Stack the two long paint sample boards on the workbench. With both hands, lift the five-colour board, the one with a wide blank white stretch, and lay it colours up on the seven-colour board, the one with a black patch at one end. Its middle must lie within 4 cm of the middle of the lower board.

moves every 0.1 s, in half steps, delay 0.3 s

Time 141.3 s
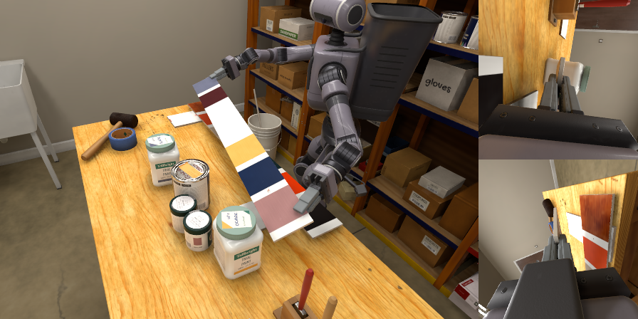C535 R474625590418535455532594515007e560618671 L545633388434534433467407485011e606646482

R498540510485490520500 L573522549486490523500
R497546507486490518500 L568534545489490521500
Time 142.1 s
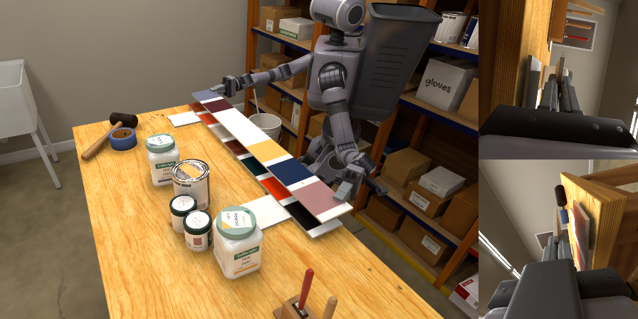C535 R473643595421502438502600501007e570644677 L576644407441502419498400499011e619671514

hold
hold
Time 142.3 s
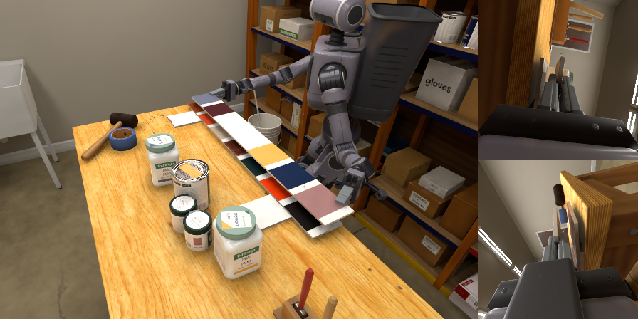C535 R472647595422500438500600500007e571647675 L577648408442500419500400500011e619674519

R502508501 L497510501
R504520502 L497520501500502500500
R503522499 L498522499
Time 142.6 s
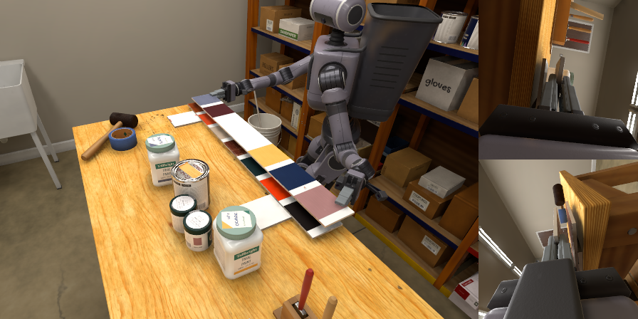C535 R472647595422500438500600500007e572648675 L577648408442500419500400500011e619674519

R501516498 L500516500
R499512497 L500514500
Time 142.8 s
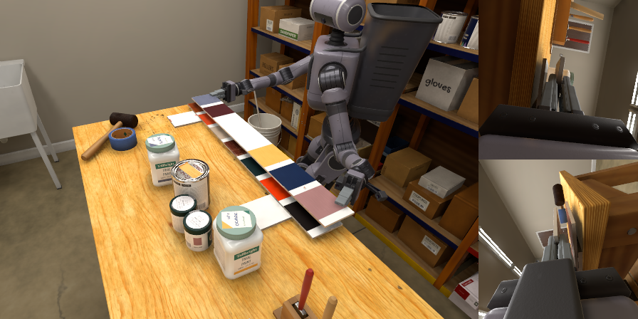C535 R473648595422500438500600500007e572648675 L577649408442500419500400500011e619674520

R501510498 L499510502
R501504498497502501500 L499506502
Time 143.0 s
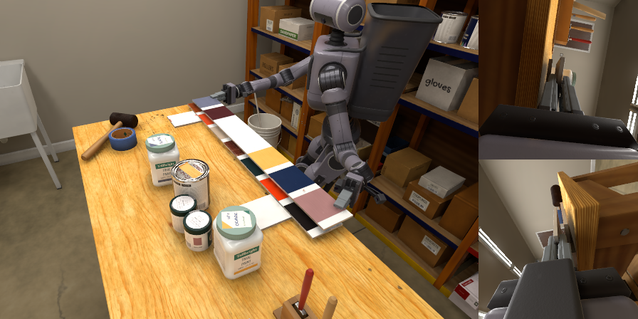C535 R473651595422500438500600499007e573650674 L577651408441499419500400501011e619674520

hold
hold
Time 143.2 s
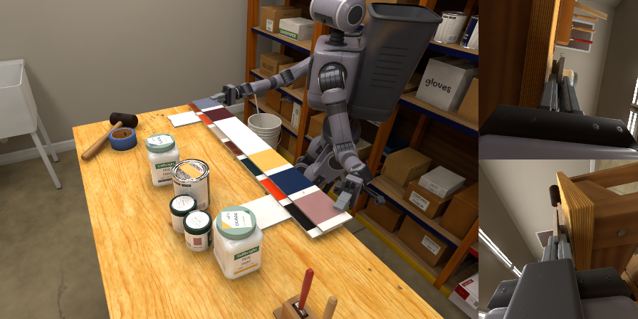C535 R473653595422500438500600500007e573651673 L577653408441499419500400501011e619674521

R500502500503502499514 L499502502502500501510
hold
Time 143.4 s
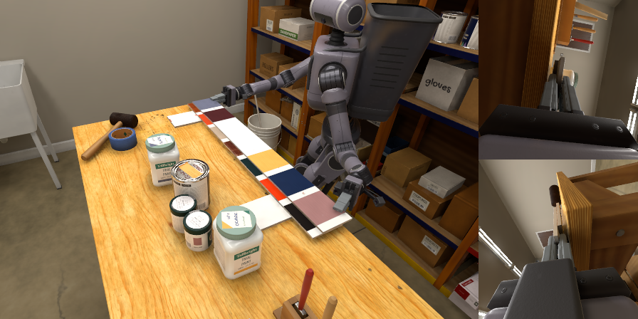C535 R473653595422499438500600499007e574651672 L577653408441499419500400501011e619674521

R500502500500502500500
hold
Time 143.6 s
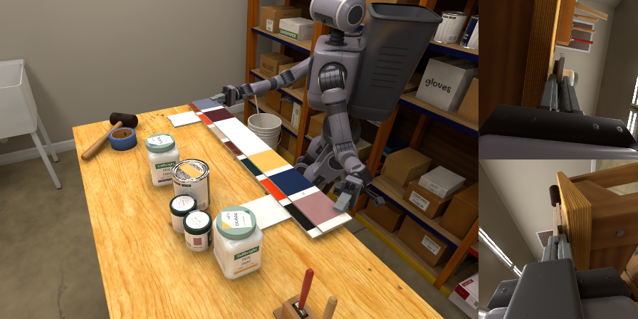C535 R473653595422499438500600499007e574651672 L577653408441499419500400501011e619674521

hold
L500504500501500498500
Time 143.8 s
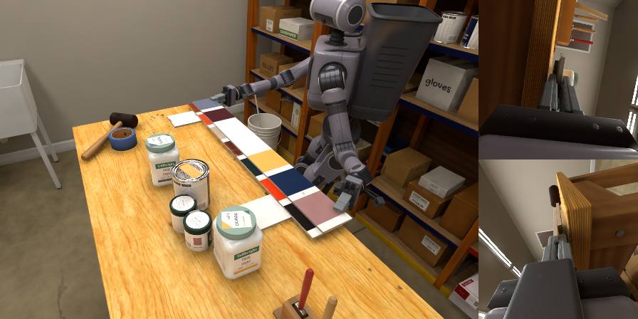C535 R473653595422500438500600500018e574651673 L577653408441499419501400500011e619674521

R501504503 L504504502
R519504512 L520504510
